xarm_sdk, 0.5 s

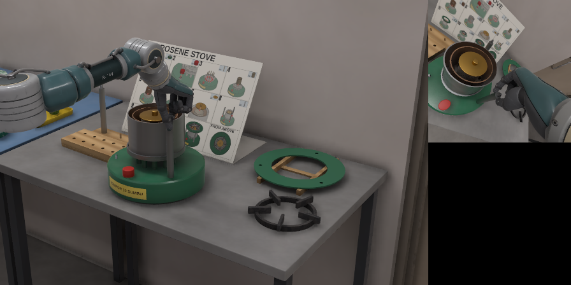R 443 -534 215, -1 -1 -100, 100 -2 -1, 1, tips 6 34 125, 24 55 126, 7 44 69, -10 42 62, -21 40 56. Base. Camera -745 -1508 840, 75 53 -40, 58 -81 1
arm.set_servo_cartesian([443.0, -533.6, 215.0, -179.6, 0.5, 88.8])
arm.set_gripper_position(7)
arm.move_thumb(6.0, 33.7, 124.6)
arm.move_index(23.9, 54.7, 125.6)
arm.move_middle(6.9, 44.4, 69.4)
arm.move_ring(-9.7, 41.5, 61.7)
arm.move_little(-21.5, 40.1, 56.3)
base.move(0.0, 0.0, 0.0)

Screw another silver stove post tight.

arm.set_servo_cartesian([443.1, -533.5, 214.4, -179.6, 0.5, 88.8])
arm.set_gripper_position(0)
arm.move_thumb(19.2, 45.3, 120.4)
arm.move_index(18.1, 45.3, 120.7)
arm.move_ring(-9.7, 41.5, 61.8)
arm.move_little(-20.7, 40.2, 55.6)
